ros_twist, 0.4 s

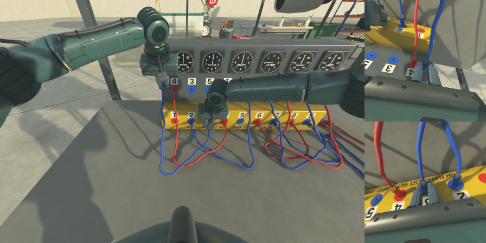R 578 -115 57, 38 -1 -92, 1 100 -1, 14. L 592 69 228, 43 0 -90, 1 100 0, 14. Base. Head 0 40. Camera 110 0 449, 77 0 -63, 0 -100 0

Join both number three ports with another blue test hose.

right_twist: {linear: {x: -0.040, y: -0.001, z: 0.000}, angular: {x: 0.00, y: 0.00, z: 0.00}}
right_gripper: {position: 0.000}
left_twist: {linear: {x: 0.000, y: 0.000, z: 0.000}, angular: {x: 0.00, y: 0.00, z: 0.00}}
left_gripper: {position: 0.000}
cmd_vel: {linear: {x: 0.001, y: 0.000}, angular: {z: 0.001}}
head: {pan: 0.00, tilt: 0.00}
